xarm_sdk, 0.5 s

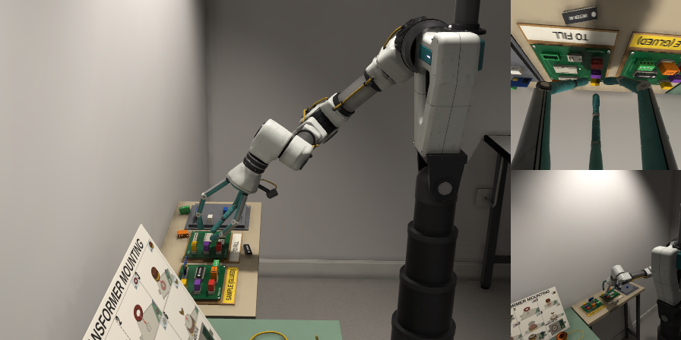R 561 -22 875, 54 2 -84, 36 90 25, 34, tips 0 -24 199, 20 12 200, -20 12 199. Base. Camera 401 1415 1537, 3 -94 -33, -100 -3 0
arm.set_servo_cartesian([561.4, -22.3, 874.8, 163.2, 28.4, 149.7])
arm.set_gripper_position(166)
arm.move_thumb(0.0, -23.7, 199.5)
arm.move_index(20.5, 12.0, 199.9)
arm.move_middle(-19.7, 11.7, 199.2)
base.move(0.0, 0.0, 0.0)

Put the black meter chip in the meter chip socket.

arm.set_servo_cartesian([535.7, -30.1, 885.6, 183.7, 23.8, 192.5])
arm.move_thumb(0.0, -23.6, 199.5)
arm.move_index(20.5, 11.9, 200.0)
arm.move_middle(-20.7, 12.2, 199.4)
base.move(-0.1, -0.1, 0.0)
